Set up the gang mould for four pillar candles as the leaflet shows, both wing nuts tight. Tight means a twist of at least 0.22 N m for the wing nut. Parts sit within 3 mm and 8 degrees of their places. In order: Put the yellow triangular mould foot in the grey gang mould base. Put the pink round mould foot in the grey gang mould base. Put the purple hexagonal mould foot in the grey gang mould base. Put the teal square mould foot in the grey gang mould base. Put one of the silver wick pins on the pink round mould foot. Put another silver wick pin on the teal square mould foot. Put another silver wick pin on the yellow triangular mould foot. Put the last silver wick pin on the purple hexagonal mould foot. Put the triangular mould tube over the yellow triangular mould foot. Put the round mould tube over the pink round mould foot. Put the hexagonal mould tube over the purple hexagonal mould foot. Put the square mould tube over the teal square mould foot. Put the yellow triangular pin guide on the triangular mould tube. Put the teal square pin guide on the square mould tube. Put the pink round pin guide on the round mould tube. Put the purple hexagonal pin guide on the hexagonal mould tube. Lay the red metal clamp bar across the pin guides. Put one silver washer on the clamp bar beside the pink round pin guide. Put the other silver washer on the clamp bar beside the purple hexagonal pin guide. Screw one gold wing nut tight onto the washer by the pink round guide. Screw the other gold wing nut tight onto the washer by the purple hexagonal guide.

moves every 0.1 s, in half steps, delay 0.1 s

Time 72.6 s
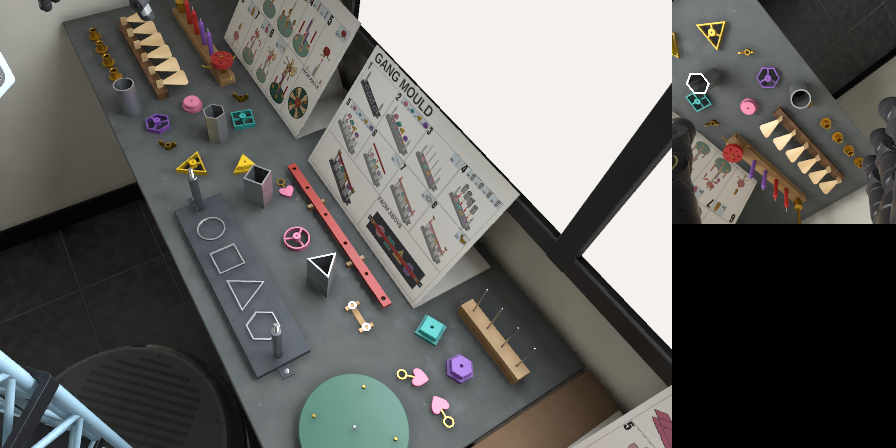C555 R400646474500600499403500525153t500408676i530590678m500590678r470590678e398468434

hold
R505492497500502500500t500503500i500497500m500497500r500497500
R513478495500504500500t500507500i500493500m500493500r500493500
R536494486500526500500t500510500i500490500m500490500r500490500
R566532473500554502500t500510499i500490499m500490499r500490499
R583564467500578502500t500509499i500490499m500490499r500490499
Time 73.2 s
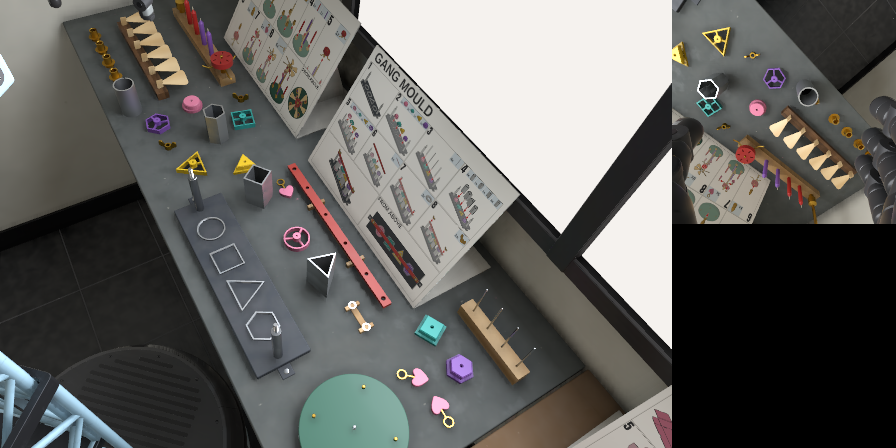C555 R407646471499600500410500543139t500418676i530579678m500579678r470579678e403468433

R583570469500588502500t500507500i500490500m500490500r500490500
R571562470502592502500t500507500i500490500m500490500r500490500
R565556471502594500500t500507500i500489500m500489500r500489500
R564556473502594500500t500507500i500489500m500489500r500489500
R560556476502592500500t500508499i500489500m500489500r500488500
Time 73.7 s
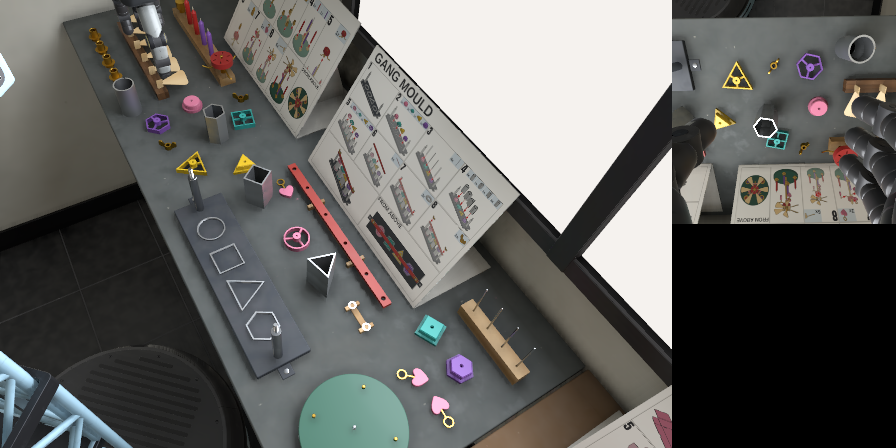C555 R425661464499600501465499594114t500427676i530565678m500565678r470565678e414478438

R558554477502592500500t500508499i500488500m500488500r500488500
R558550475502592500500t500509499i500488500m500488500r500488500
R558552475504592499500t500509500i500488500m500488500r500489500
R558554477504592499500t500510500i500489500m500489500r500489500
R560554476502592500500t500511500i500489500m500489500r500489500
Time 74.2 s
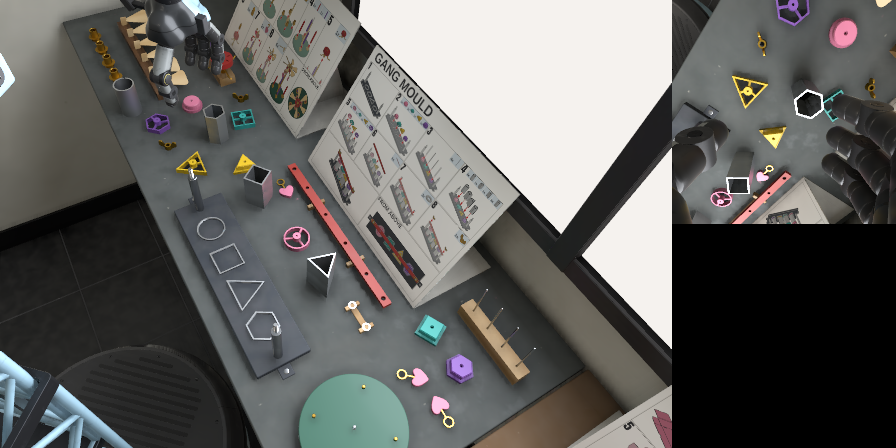C555 R440676457501600503549497587086t500439676i530547678m500547678r470548678e430491441

R560556474502592500500t500511500i500488500m500488500r500488500
R564562473502592498500t500510500i500488500m500488500r500488500
R570568472502592498500t500511500i500489500m500489500r500489500
R570572474502584498500t500511500i500495500m500495500r500495500
R562576474502570500500t500512500i500496500m500496500r500496500e576576481
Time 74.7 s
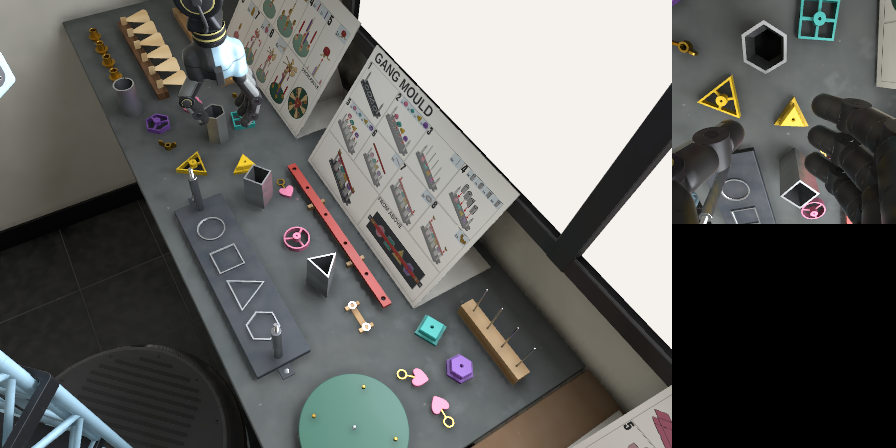C555 R458692450504600501598496520054t500454676i530531678m500531678r470531678e447506440

R543570482500546500500t500512500e564570482
R521560491500520500500t500511500i500498500m500498500e553562482
R507542496t500506499i500495499m500495499r500495499e538542485
R502520500t500501500i500499500m500499500r500499500e524520488
R500500502502500498500t500502500e514504491
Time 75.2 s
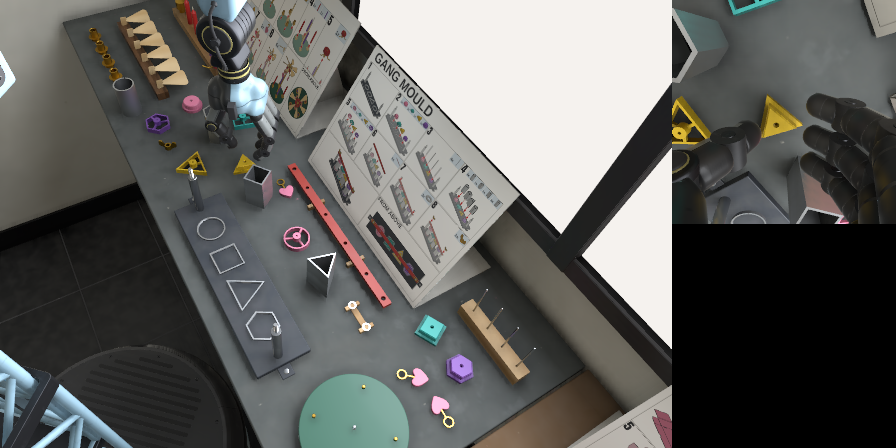C555 R465707447504600499600496492036t500468676i530526678m500526678r470527678e459523438

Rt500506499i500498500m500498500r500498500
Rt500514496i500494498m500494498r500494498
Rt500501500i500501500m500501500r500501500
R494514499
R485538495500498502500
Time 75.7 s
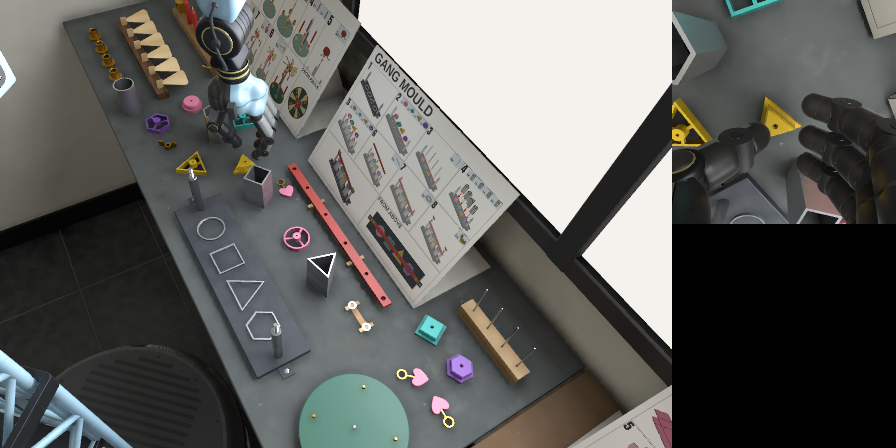C555 R465708447505600500600495491030t500473675i530526677m500526677r470526677e461524436

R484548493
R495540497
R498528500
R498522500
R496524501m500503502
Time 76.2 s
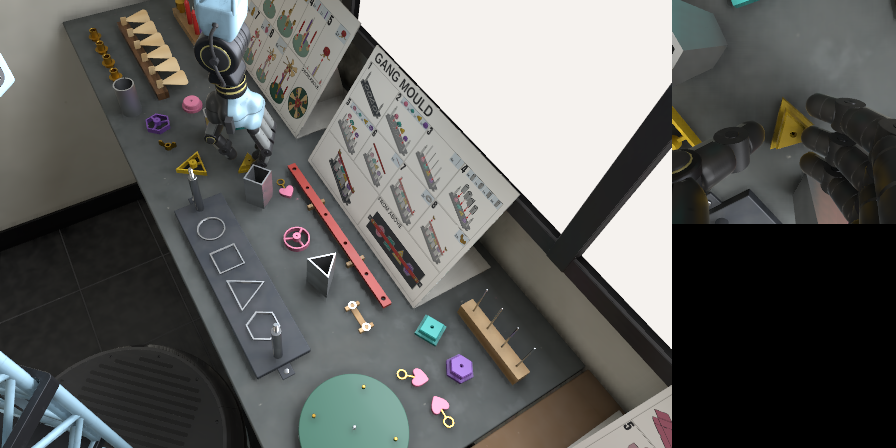C555 R463716446505600500600495492032t500470675i530527678m500526675r470527678e465531435

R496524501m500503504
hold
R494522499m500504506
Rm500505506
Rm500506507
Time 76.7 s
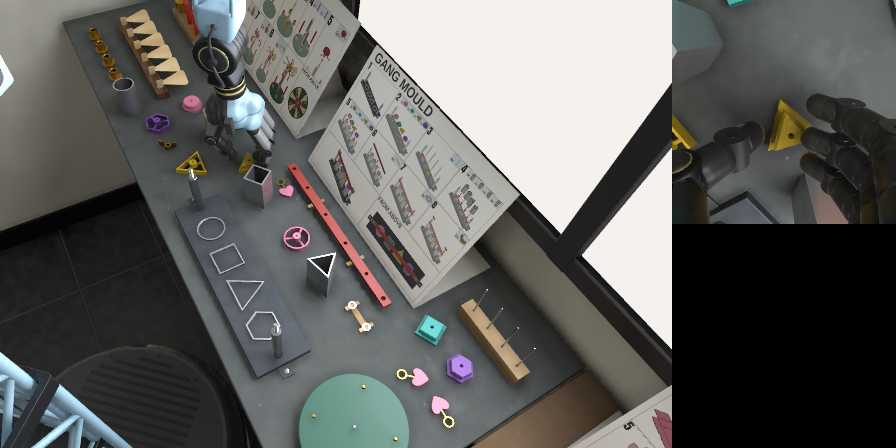C555 R464716446507600500599493492031t500470675i530527678m500524674r470527678e465532435

Rm500507507
R494508499m500508508
R494484499m500509508
R498466500m500509506
R500452500m500504502
R500458500500500502500m500497497
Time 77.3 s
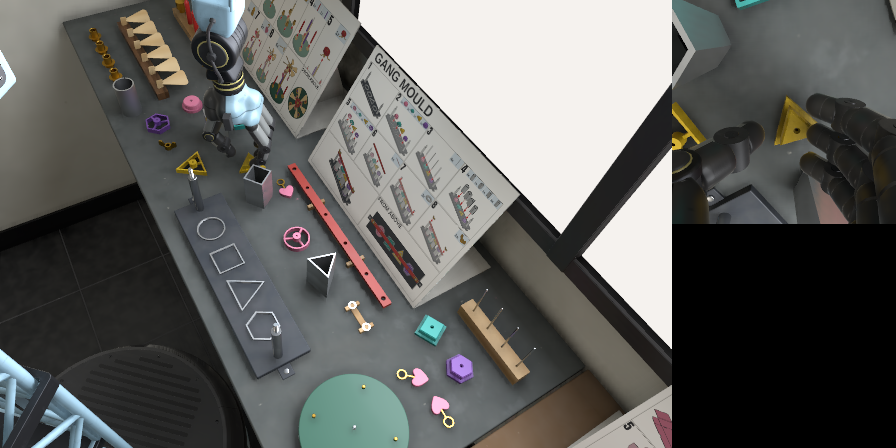C555 R463713447505600500600495492039t500470675i530527678m500532682r470527678e465528435

R500480498m500495496
hold
R500500500
hold
R509516504
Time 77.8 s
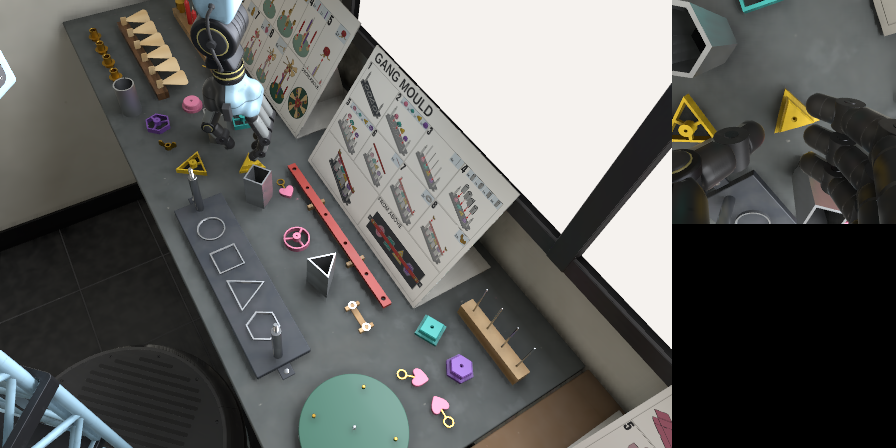C555 R463707446504600500600496492035t500470675i530527678m500528679r470527678e463523435

R523542511
R523552511
R512542506
R504526499
R502518500
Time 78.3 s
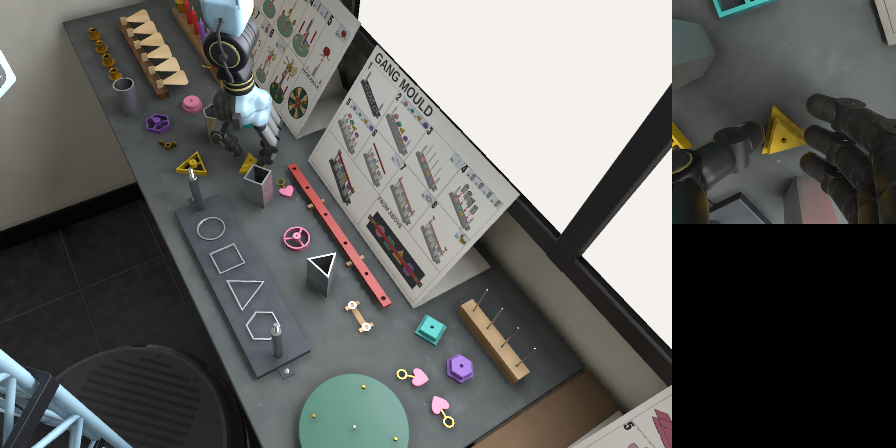C555 R466717448504600499600496492035t500470675i530527678m500528679r470527678e461532438

R500514500
R498510500
R500504500
hold
hold
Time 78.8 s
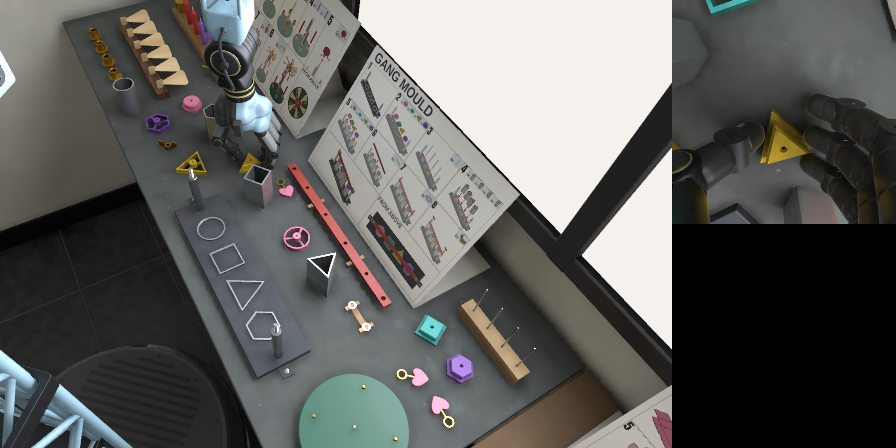C555 R467719448504600500600496492035t500470675i530527678m500528679r470527678e462535438

Rm500498499
Rt500503500i500497500m500495499r500497500
R500502500t500506500i500494500m500492499r500494500
Rt500509500i500490500m500490500r500490500
Rt500500501i500501500m500501500r500501500
Rt500503499i500500499m500500499r500500499
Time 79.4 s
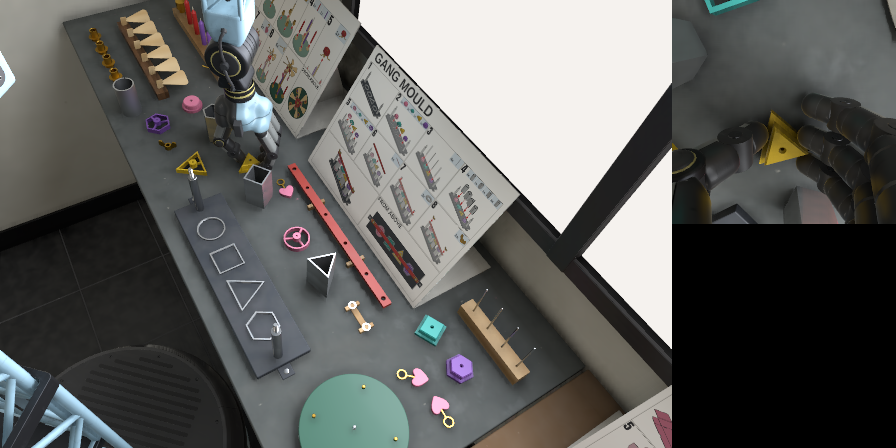C555 R467719448504600500600496492024t500475675i530522678m500521678r470522678e462535438

Rm500500499
R500498498t500504499i500498500m500497500r500497500
R500494498
R500488500r500498500
R500482500t500503499i500498500m500498500r500498500
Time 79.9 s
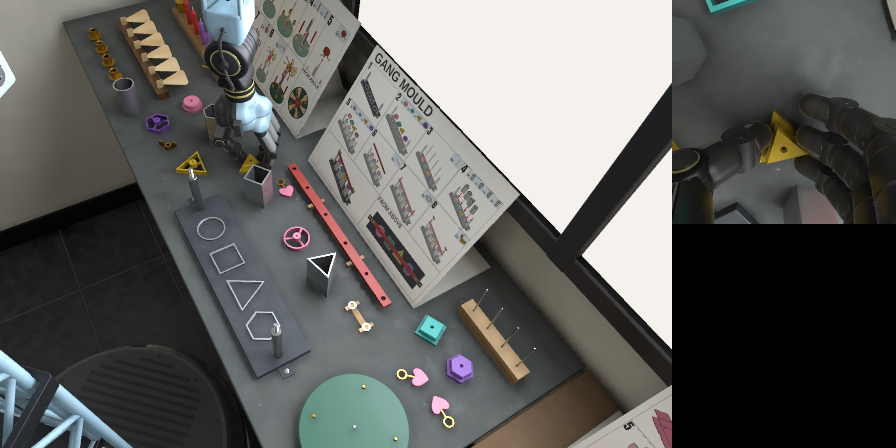C555 R467719448504600500600496492020t500478675i530521677m500520678r470521677e462534437

R500476500t500504499i500497500m500497499
R500476500t500505499m500496499r500497500
R500482500t500505499i500497500r500496499
Rt500506498i500497499m500494498
Rt500507498i500497499m500493498r500495498
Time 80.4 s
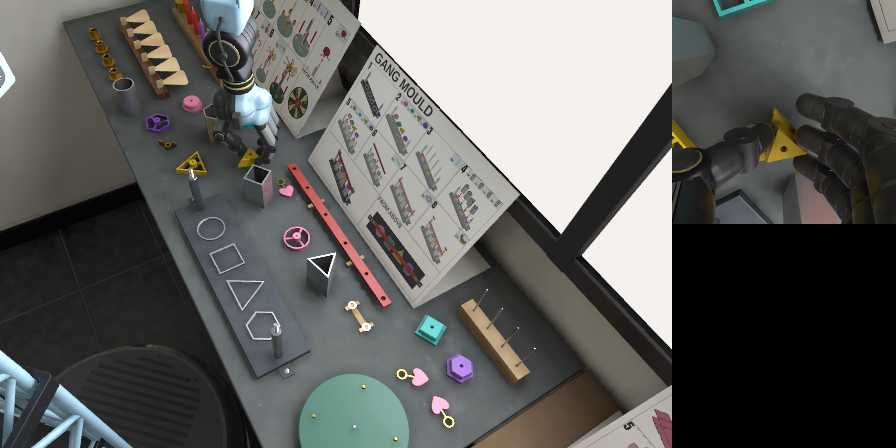C555 R467714448504600500600496492018t500479675i530518677m500520678r470520678e461529437

Rr500494498
hold
R500484500
R500462500m500492498
R500434492500504500500
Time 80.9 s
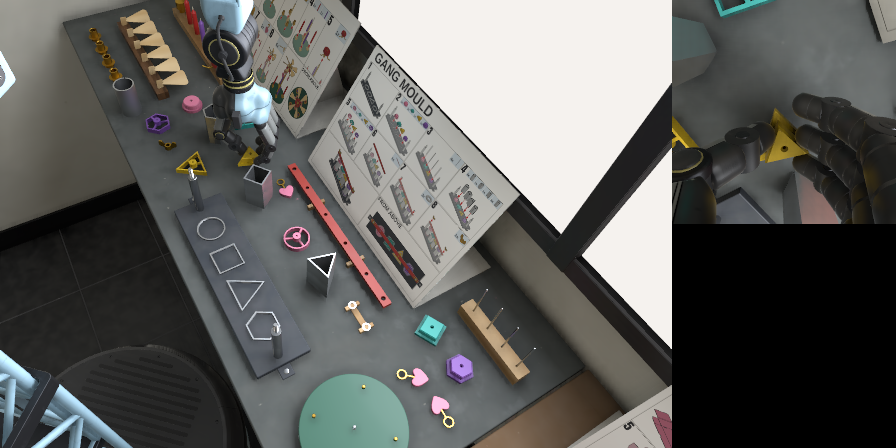C555 R467711448504600500600496492017t500480675i530515677m500520678r470520678e460525438

R501412477500506500500
R504416452500516498500
R508440424498526500500e550438440
R510460406498534500500e559460433
R511474393498546500500e567474425
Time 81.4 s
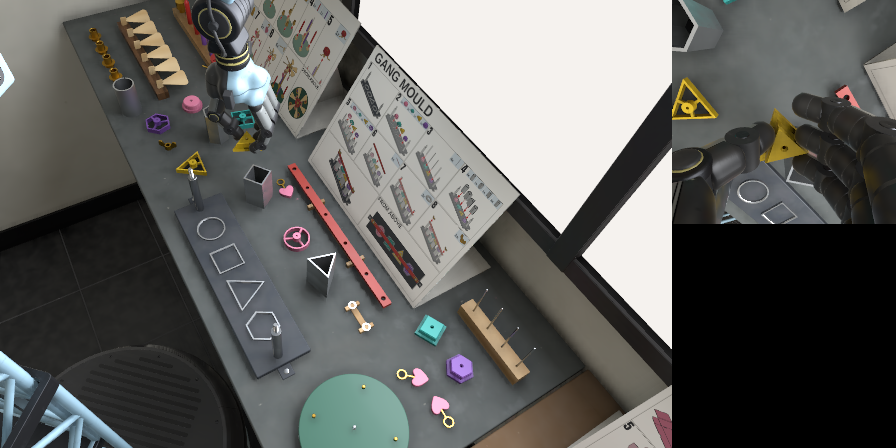C555 R467694439505600499598495481017t500480675i530515677m500520679r470520678e466509428

R510486381498554500500e571488423
R513494374498560500500e570498421
R514498372498564500500e564502422
R513500374498566500500e559506423
R513500374496564501500e554506422
